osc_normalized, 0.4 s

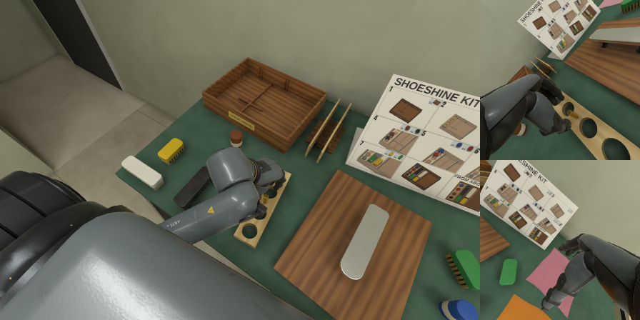R 461 -520 248, 0 0 -100, 100 0 0, 96, tips 17 -13 122, 29 106 124, 6 107 125, -18 107 121. L 390 103 103, 0 0 -100, -92 38 0, 41, tips 17 -18 124, 26 -76 125, 6 -76 124, -13 -40 66. Base. Head 29 56. Camera 112 34 662, 49 27 -83, 48 -88 0

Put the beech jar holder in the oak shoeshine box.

[0.000, 0.000, 0.000, 0.000, 0.000, 0.000, -1.00, 0.000, 0.000, 0.000, 0.000, 0.000, 0.000, 0.000, 0.000, 0.000, 0.000, 0.000, 0.000, 0.000, 0.005, -0.139, -0.002, -0.003, 0.240, 0.14, 0.000, 0.000, 0.000, 0.000, 0.000, 0.000, 0.000, 0.000, 0.000, 0.000, 0.000, 0.000, 0.000, 0.000, 0.000, 0.000, 0.000]
